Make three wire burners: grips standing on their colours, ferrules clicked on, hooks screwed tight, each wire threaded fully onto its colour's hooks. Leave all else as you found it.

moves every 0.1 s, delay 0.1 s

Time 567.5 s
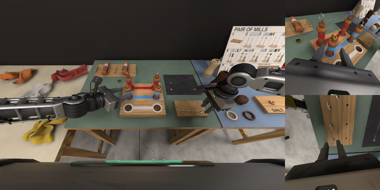C555 R576612305500600496488504599026e625533260 L479600325562547562571500429050e381549272 E500555

L509507509
R500501500 L506504506
hold
L501501500
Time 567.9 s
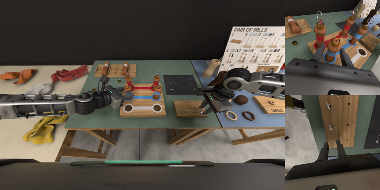C555 R576614305500600496488504599026e625534260 L482603329562547562571500430050e383551275 E500555

R500500500500500500474
hold
hold
hold
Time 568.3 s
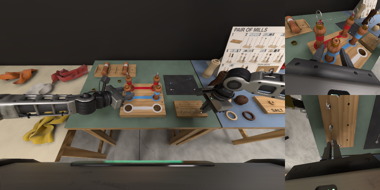C555 R577614305500600496488504599002e625534260 L482603329562547562571500430050e384552275 E500555

hold
hold
R500497500 L499500500500500500460
R500492500 L499500500500500500460
R499484500500499500500 L500500500500501500471
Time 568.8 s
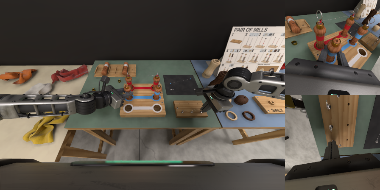C555 R576613305500600497488504599002e625533260 L482603329562547562571500430027e383551275 E500555

R497478500499498500500 L500500500
R489473502499494500500
R478471505500489500500
R465472508500484500500e489491530
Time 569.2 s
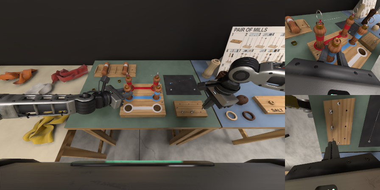C555 R573603306501600496481504598002e625532260 L482603329563547562570500429027e383551275 E500555

R456476510500479500500e482490539
R452479511500477500500e476490544
R451480510500476500500e470490545
R451480511500476500500e468489542
